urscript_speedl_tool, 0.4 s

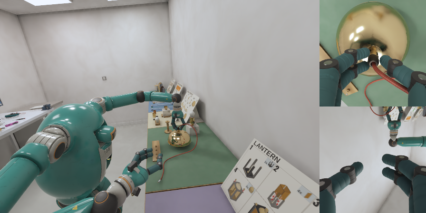R -53 345 473, 54 0 84, -84 -1 54, 28, tips 0 -23 146, 12 22 147, -12 22 147. L 95 497 986, 0 100 0, 89 0 -46, 15, tips 0 19 146, 12 -12 147, -12 -12 146. Base. Camera 643, -3 30 95, 100 10 0

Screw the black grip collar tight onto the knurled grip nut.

speedl(in_tool([0.000, 0.000, 0.000, 0.00, 0.00, 0.00]), a=5) # right
rq_move(198) # right
set_thumb([0.000, 0.000, 0.000]) # right
set_index([0.000, 0.000, 0.000]) # right
set_middle([0.000, 0.000, 0.000]) # right
speedl(in_tool([0.000, -0.001, -0.001, 0.01, 0.00, -2.04]), a=5) # left
rq_move(204) # left
set_thumb([0.000, 0.000, 0.000]) # left
set_index([0.000, -0.007, 0.000]) # left
set_middle([0.000, -0.005, 0.000]) # left
set_base([0.000, 0.000, 0.000])
